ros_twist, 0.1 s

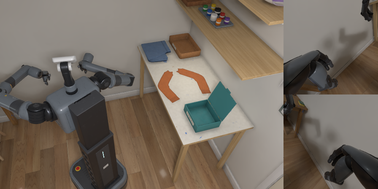R 504 -329 142, -1 -1 -100, 99 -10 -1, 28, tips 17 24 123, 26 69 124, 6 69 125, -15 69 121. L 600 -36 140, -1 -1 -100, -81 58 0, 38, tips 17 -19 124, 26 -74 125, 6 -74 124, -15 -74 121. Base. Camera -880 358 1482, 47 -48 -74, -69 -72 2

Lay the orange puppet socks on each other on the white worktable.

right_twist: {linear: {x: 0.000, y: 0.000, z: 0.000}, angular: {x: 0.00, y: 0.00, z: 0.00}}
right_gripper: {position: 0.028}
right_thumb: {thumb_x: 0.000, thumb_y: 0.000, thumb_z: 0.000}
right_index: {index_x: 0.000, index_y: 0.000, index_z: 0.000}
right_middle: {middle_x: 0.000, middle_y: 0.000, middle_z: 0.000}
right_ring: {ring_x: 0.000, ring_y: 0.000, ring_z: 0.000}
left_twist: {linear: {x: 0.000, y: 0.000, z: 0.000}, angular: {x: 0.00, y: 0.00, z: 0.00}}
left_gripper: {position: 0.038}
left_thumb: {thumb_x: 0.000, thumb_y: 0.000, thumb_z: 0.000}
left_index: {index_x: 0.000, index_y: 0.000, index_z: 0.000}
left_middle: {middle_x: 0.000, middle_y: 0.000, middle_z: 0.000}
left_ring: {ring_x: 0.000, ring_y: 0.000, ring_z: 0.000}
cmd_vel: {linear: {x: 0.161, y: -0.004}, angular: {z: -0.55}}
